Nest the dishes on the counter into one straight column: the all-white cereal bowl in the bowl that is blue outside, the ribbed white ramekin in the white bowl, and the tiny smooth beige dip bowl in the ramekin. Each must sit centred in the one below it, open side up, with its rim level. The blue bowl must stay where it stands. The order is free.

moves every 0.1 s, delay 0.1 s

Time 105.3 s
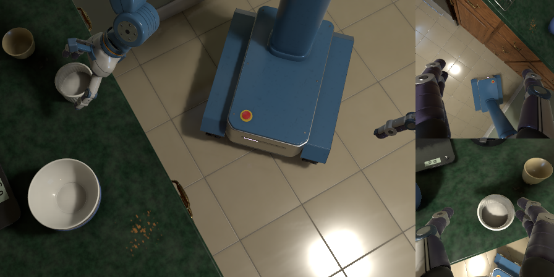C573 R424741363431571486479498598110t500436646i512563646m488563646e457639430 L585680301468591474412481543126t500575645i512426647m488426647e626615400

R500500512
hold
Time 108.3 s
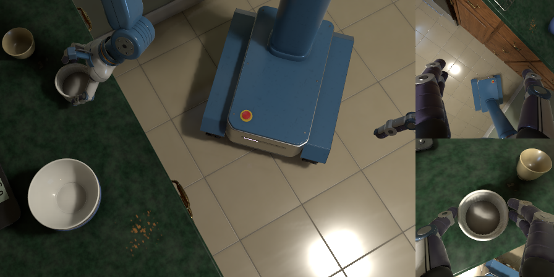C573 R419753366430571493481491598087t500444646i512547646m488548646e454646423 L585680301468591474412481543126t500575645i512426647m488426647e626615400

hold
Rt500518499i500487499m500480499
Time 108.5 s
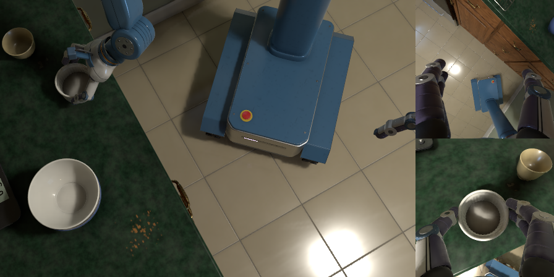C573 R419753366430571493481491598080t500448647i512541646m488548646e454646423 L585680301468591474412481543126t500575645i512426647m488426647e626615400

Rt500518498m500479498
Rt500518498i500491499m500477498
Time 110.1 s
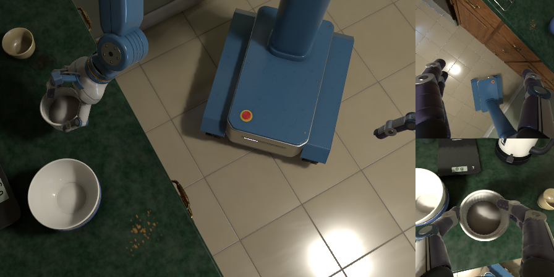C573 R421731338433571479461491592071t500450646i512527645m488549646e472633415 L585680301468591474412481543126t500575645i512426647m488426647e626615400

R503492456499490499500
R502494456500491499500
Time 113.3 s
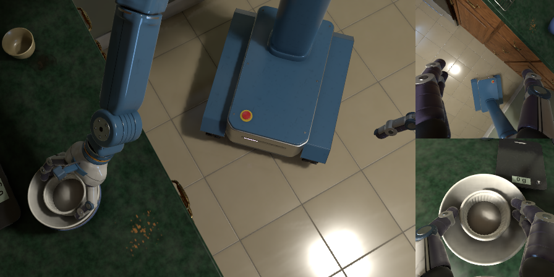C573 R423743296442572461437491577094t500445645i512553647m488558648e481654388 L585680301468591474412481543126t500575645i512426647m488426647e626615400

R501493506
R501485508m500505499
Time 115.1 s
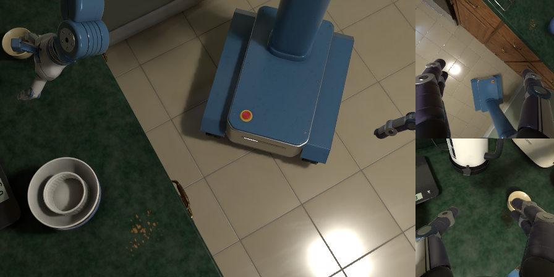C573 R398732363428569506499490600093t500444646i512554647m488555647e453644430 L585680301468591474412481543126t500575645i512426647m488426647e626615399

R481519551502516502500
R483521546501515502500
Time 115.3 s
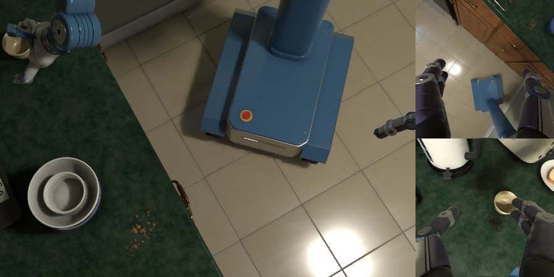C573 R394735374429569515510490599093t500444646i512554647m488555647e446650437 L585680301468591474412481543126t500575645i512426647m488426647e626615399

R486519539501512501500
R489515531502510501500
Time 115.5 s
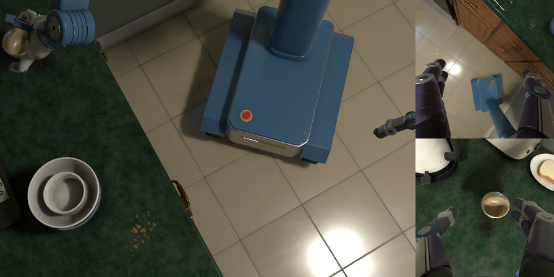C573 R390740382430568522521490597093t500444646i512554647m488555647e442656442 L585680301468591474412481543126t500575645i512426647m488426647e626615399

R494508520
R499501511
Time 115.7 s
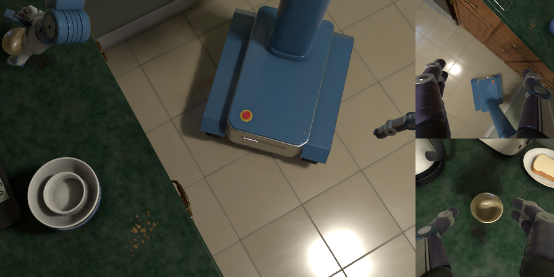C573 R388744388431567527528489596093t500444646i512554647m488555647e439661444 L585680301468591474412481543126t500575645i512426647m488426647e626615400

R500498508
hold
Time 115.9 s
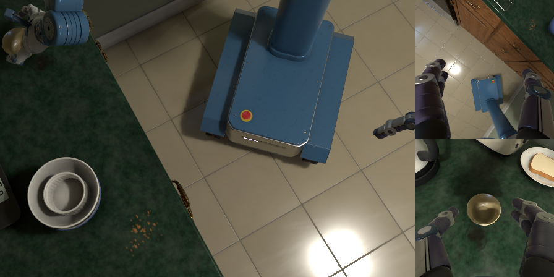C573 R388745389431567528529489595093t500444646i512554647m488555647e439661444 L585680301468591474412481543126t500575645i512426647m488426647e626615400

hold
hold
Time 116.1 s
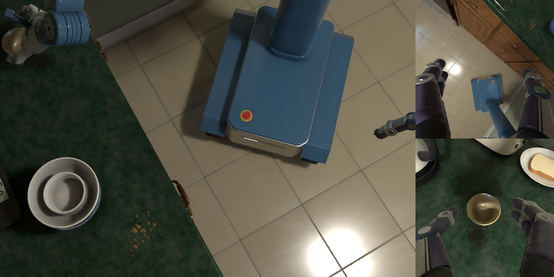C573 R388745389431567529529489595093t500444646i512554647m488555647e439661444 L585680301468591474412481543126t500575645i512426647m488426647e626615400

hold
R500498507
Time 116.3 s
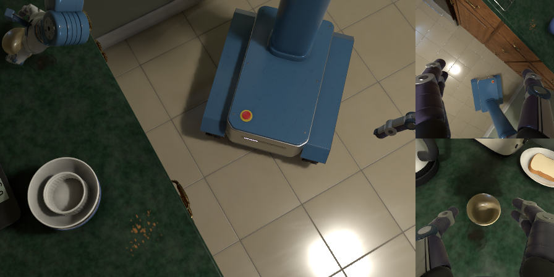C573 R388745389431567529529489595093t500444646i512554647m488555647e439661444 L585680301468591474412481543126t500575645i512426647m488426647e626615400

hold
hold
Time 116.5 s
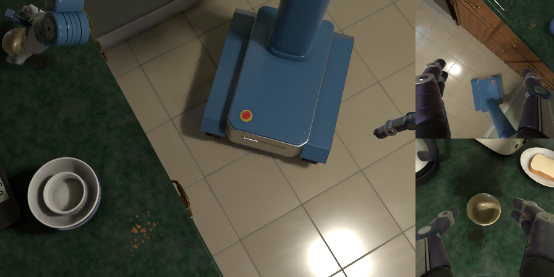C573 R388745389431567529529489595093t500444646i512554647m488555647e439661444 L585680301468591474412481543126t500575645i512426647m488426647e626615400

hold
R494507510
R489515512
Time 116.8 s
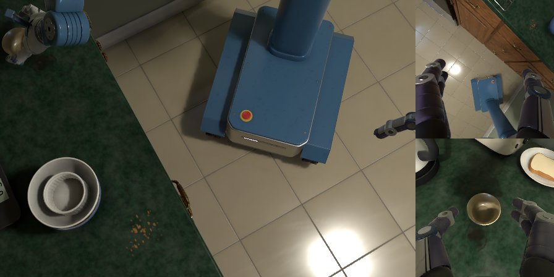C573 R388745389431567529529489595093t500444646i512554647m488555647e439661444 L585680301468591474412481543126t500575645i512426647m488426647e626615400

R488515512499500500500
R491511510
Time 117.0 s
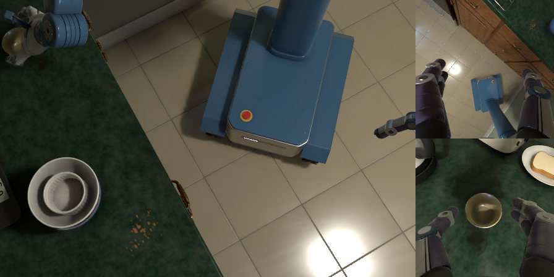C573 R386749390431567529529489595093t500444646i512554647m488555647e438663443 L585680301468591474412481543126t500575645i512426647m488426647e626615400

R495505510
hold
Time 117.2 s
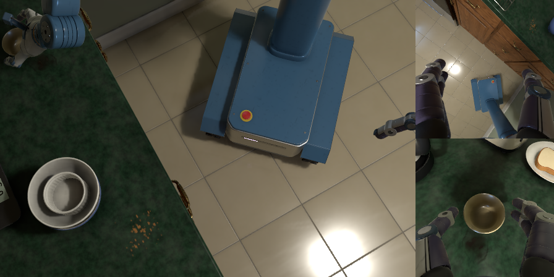C573 R383752390432567528529490595093t500444646i512554647m488555647e438665444 L584680301468591474412481543126t500575645i512426647m488426647e626615400

hold
hold
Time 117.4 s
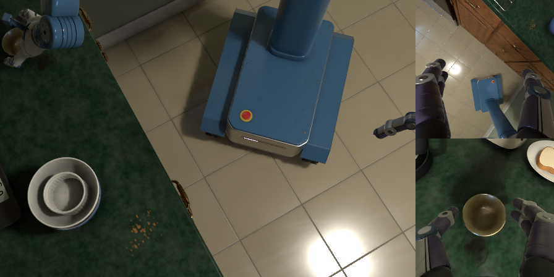C573 R383753391431567528529490595093t500444646i512554647m488555647e437665444 L585680301468591474412481543126t500575645i512426647m488426647e626615400

Rt500507500i500494500m500495500
Rt500513500i500488500m500489500
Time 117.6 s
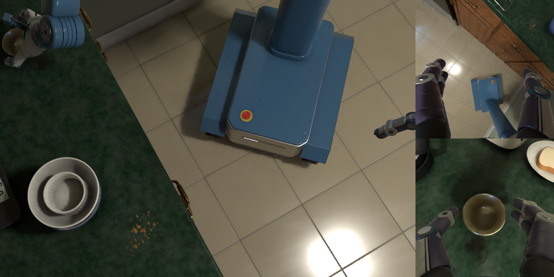C573 R383752391431567528528490595093t500445646i512554647m488555647e437665444 L585680301468591474412481543126t500575645i512426647m488426647e626615400

R499497508501501500500i500488500m500489500
Ri500489500m500489500
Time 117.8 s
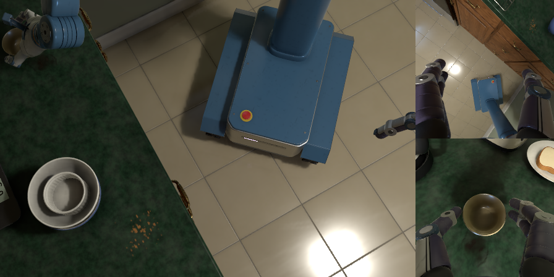C573 R383753391431567528529490595077t500453646i512547647m488548647e437665444 L585680301468591474412481543126t500575645i512426647m488426647e626615400

R500497507i500495500m500496500
Rt500492500i500499500m500500499
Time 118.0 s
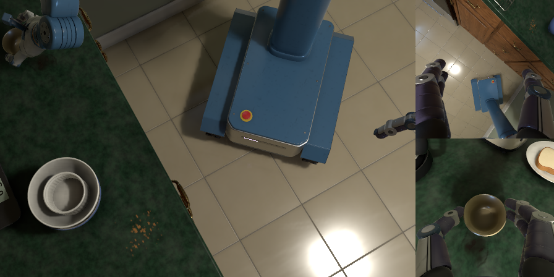C573 R383752391431567528529490595069t500456646i512541647m488544647e438665443 L585680301468591474412481543126t500575645i512426647m488426647e626615400

Rt500498500i500498500m500497500
Rt500504499i500494499m500492499
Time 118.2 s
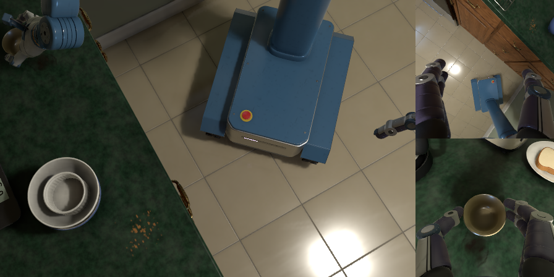C573 R383752390431567528529490595072t500453646i512540647m488544647e438665443 L585680301468591474412481543126t500575645i512426647m488426647e626615400

Rt500514499i500488499m500487499
Rt500513499m500488499
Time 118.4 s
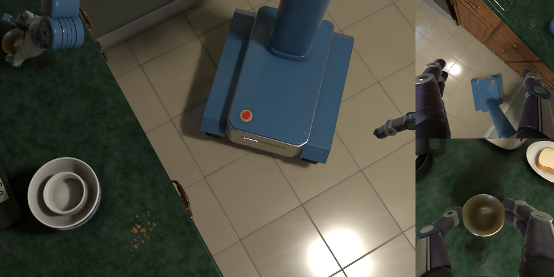C573 R383752391431567528529490595068t500454646i512537646m488541647e438665443 L585680301468591474412481543126t500575645i512426647m488426647e626615400

Rt500514499i500490499m500485499
Ri500493499m500483498
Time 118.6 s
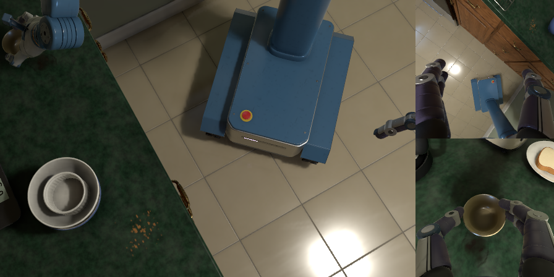C573 R383752390431567528529489595062t500457646i512530646m488542647e438665443 L585680301468591474412481543126t500575645i512426647m488426647e626615400

Rt500513498i500494499m500482498
Rt500512498i500497499m500483498
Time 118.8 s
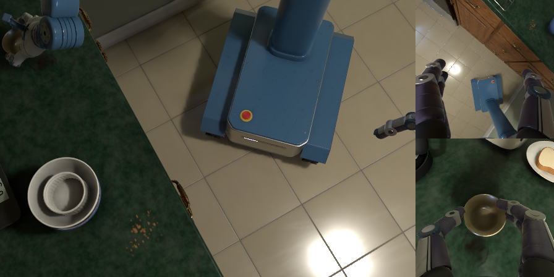C573 R383752391431567528529489595059t500458646i512525645m488542647e438665443 L585680301468591474412481543126t500575645i512426647m488426647e626615400

Rt500510499i500501500m500485498
R500496507t500506500i500504501m500487499
R501490504t500504500i500505501m500488499
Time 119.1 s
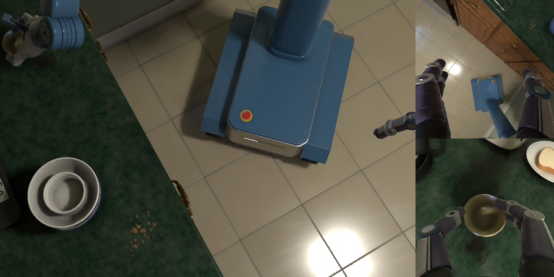C573 R383752391431567528529489595058t500458645i512524645m488543647e438665443 L585680301468591474412481543126t500575645i512426647m488426647e626615400

R503482500500498500500t500504500m500489499
R508476492500495500500t500507499i500501500m500486498
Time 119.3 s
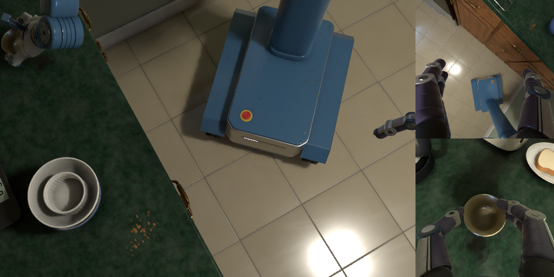C573 R383750389431567528529490595061t500457646i512527646m488542647e438664443 L585680301468591474412481543126t500575645i512426647m488426647e626615400

R511474484500492499500t500511499i500497500m500483498
R514471474501489500500t500514498i500495499m500482498
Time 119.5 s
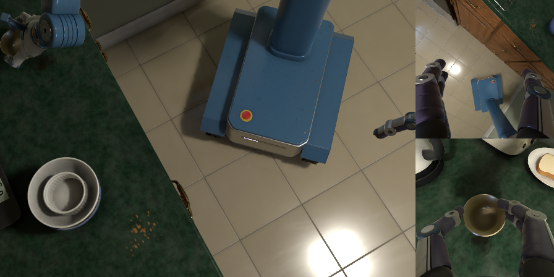C573 R385745386430567524524490597061t500457645i512528646m488542647e439662443 L584680301468591474412481543126t500575645i512426647m488426647e626615400

R517471467501487500500
R519474463500486500500t500512499i500498500m500484499
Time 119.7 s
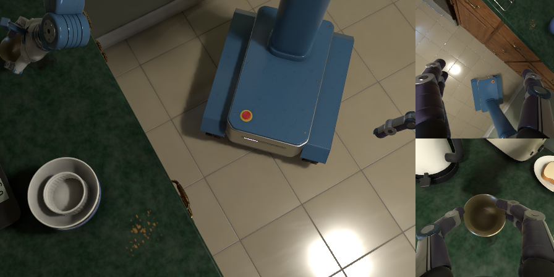C573 R388739378428567518515489598059t500457645i512525645m488542647e442656439 L585680301468591474412481543126t500575645i512426647m488426647e626615400

R519476461500486500500t500508500i500502501m500486499
R520479459500485499500t500506500i500504501m500487499
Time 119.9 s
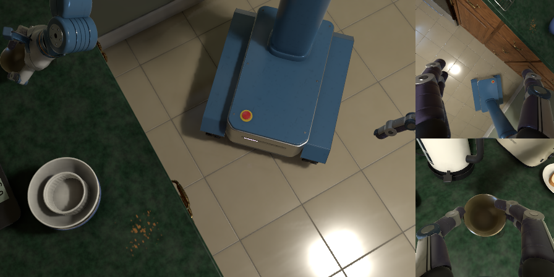C573 R393734368426567511504489599058t500458645i512524645m488543647e447649434 L585680301468591474412481543126t500575645i512426647m488426647e626615400

R521483457500485499500t500504500i500505501m500488499
R521487456499485500500t500504500m500489499
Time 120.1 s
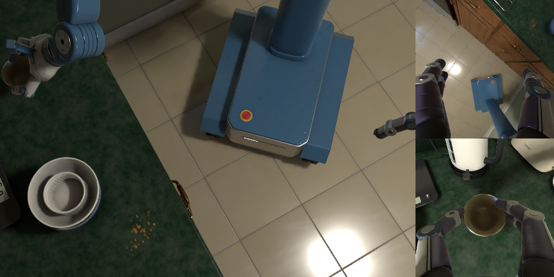C573 R397730358426567503493489599060t500457645i512526646m488542647e454644428 L585680301468591474412481543126t500575645i512426647m488426647e626615400

R521490455499485500500t500507500i500501500m500486499
R521493455500485500500t500511499i500497499m500484498
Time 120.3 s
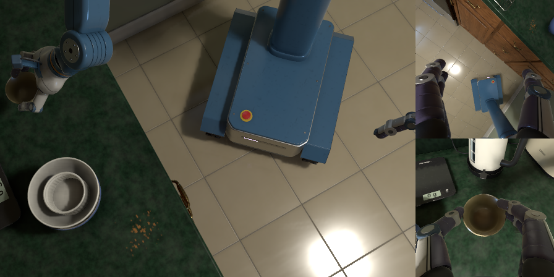C573 R401728347426567494483489598062t500456646i512528646m488542647e460640421 L585680301468591474412481543126t500575645i512426647m488426647e626615400

R521495455500486500500t500514499i500495499m500483498
R521498454499485499500m500483497
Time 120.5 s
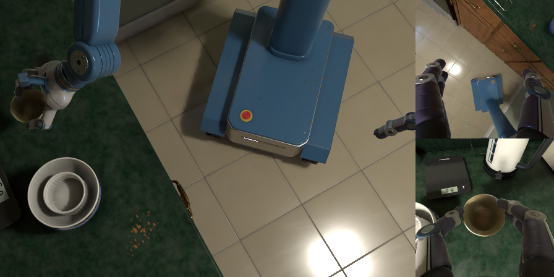C573 R406727337427567487473488595060t500457646i512527646m488541647e466638414 L585680301468591474412481543126t500575645i512426647m488426647e626615400

R521499454499485499500t500512499m500484498
R521499456499485500500t500509499i500501500m500485498
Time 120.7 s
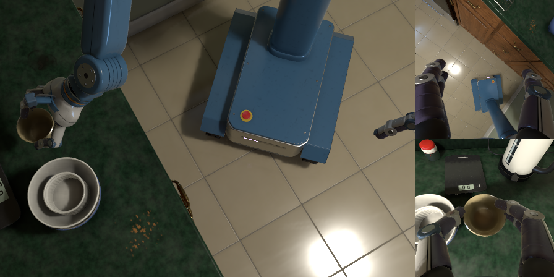C573 R411727326429567479462489592059t500458646i512524645m488542647e472639408 L585680301468591474412481543126t500575645i512426647m488426647e626615400

R521500456499485500500t500507499i500503500m500487498
R519500459500487500500t500505500i500504501m500488499
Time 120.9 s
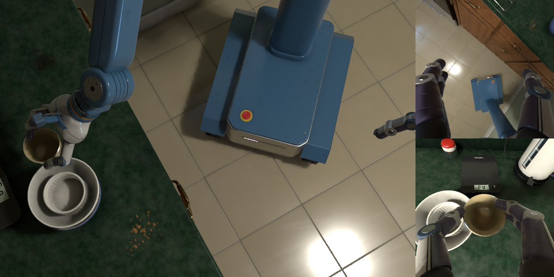C573 R415727315431567472453489587059t500457646i512524645m488542647e477640402 L585680301468591474412481543126t500575645i512426647m488426647e626615400

R517499464500488500500
R514499472499490499500t500507499i500501500m500486498
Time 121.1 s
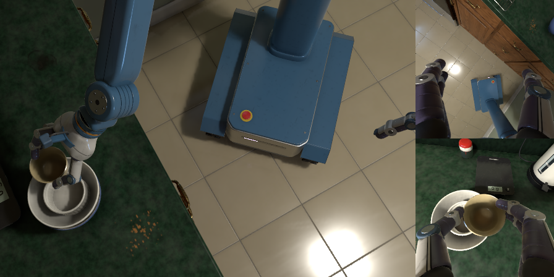C573 R419727306434567466445488583061t500457646i512527646m488542647e481643397 L585680301468591474412481543126t500575645i512426647m488426647e626615400

R511498480499492500500t500511499i500498499m500485498
R506499491499495500500t500513499i500496499m500484498
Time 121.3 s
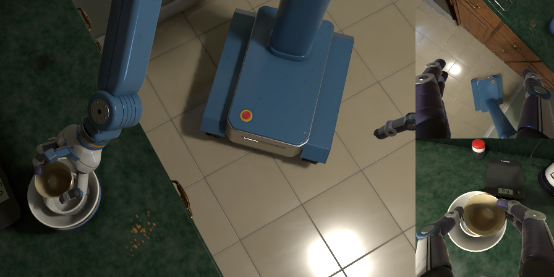C573 R422727299437568462439488579061t500456646i512527646m488541647e483645394 L585680301468591474412481543126t500575645i512426647m488426647e626615400

hold
Rt500511499i500499500m500485498
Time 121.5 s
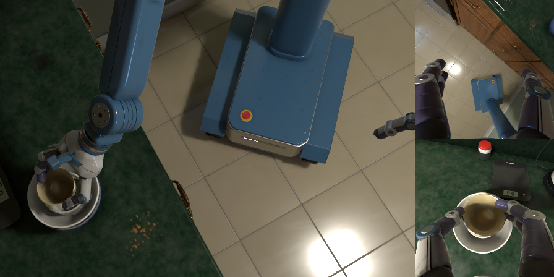C573 R423727297438568459437489577059t500457646i512525645m488541647e484646392 L585680301468591474412481543126t500575645i512426647m488426647e626615400

Rt500509499i500501500m500486498
R500501505t500507500i500503501m500488499
